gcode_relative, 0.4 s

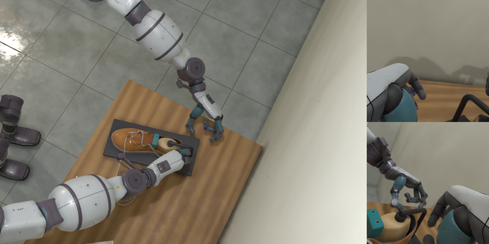R 910 -108 105, 23 31 -92, 76 53 36, 7, tips 24 39 133, 27 78 135, 9 54 93. L 982 17 59, -8 -76 -65, -96 22 -14, 36, tips 22 -19 142, 23 -97 143, 9 -54 93. Base. Camera 935 -516 1613, -2 35 -94, 98 19 5

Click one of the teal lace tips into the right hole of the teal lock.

T1 G91 G1 X24.7 Y0.4 Z-30.8 A7.0 B15.5 C-11.3 S7.0
T2 G91 G1 X0.2 Y-8.4 Z-8.7 A-2.2 B5.5 C5.9 S36.3
